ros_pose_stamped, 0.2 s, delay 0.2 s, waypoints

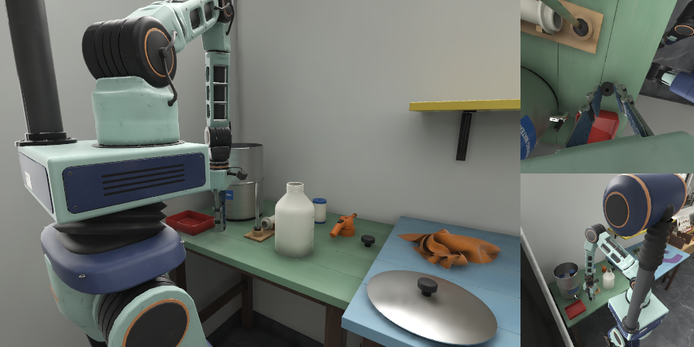R 348 195 50, 0 1 -100, -80 -60 0, 28. Base. Camera -176 -486 388, 71 68 -20, 69 -72 -1
pose: {position: {x: 0.3481, y: 0.1950, z: 0.0499}, orientation: {x: -0.894, y: 0.448, z: 0.000, w: 0.003}}
gripper: {position: 0.0277}
base: {forward: 0.0000, left: 0.0000, turn_left: 0.000}

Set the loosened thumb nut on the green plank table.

pose: {position: {x: 0.3482, y: 0.1950, z: 0.0299}, orientation: {x: -0.874, y: 0.487, z: 0.000, w: 0.003}}
gripper: {position: 0.0000}
base: {forward: -0.0001, left: -0.0002, turn_left: 0.000}
